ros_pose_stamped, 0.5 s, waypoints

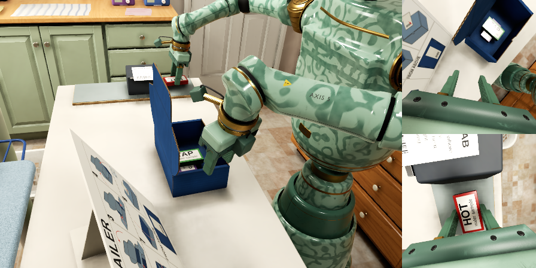R 436 -473 43, 14 0 -99, 3 -100 1, 49. L 523 204 179, 6 -27 -96, -91 -41 6, 46. Base. Camera 744 678 606, -29 -77 -57, -95 31 6
right_pose: {position: {x: 0.4360, y: -0.4726, z: 0.0430}, orientation: {x: 0.997, y: 0.014, z: 0.070, w: 0.003}}
right_gripper: {position: 0.0487}
left_pose: {position: {x: 0.5233, y: 0.2038, z: 0.1790}, orientation: {x: 0.833, y: -0.534, z: 0.101, w: 0.099}}
left_gripper: {position: 0.0456}
base: {forward: 0.0000, left: 0.0000, turn_left: 0.000}

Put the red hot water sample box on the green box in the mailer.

right_pose: {position: {x: 0.4474, y: -0.2959, z: 0.1007}, orientation: {x: 0.998, y: 0.005, z: 0.070, w: 0.005}}
right_gripper: {position: 0.0466}
left_pose: {position: {x: 0.5231, y: 0.2043, z: 0.1790}, orientation: {x: 0.833, y: -0.534, z: 0.102, w: 0.100}}
base: {forward: 0.0000, left: -0.0001, turn_left: 0.000}
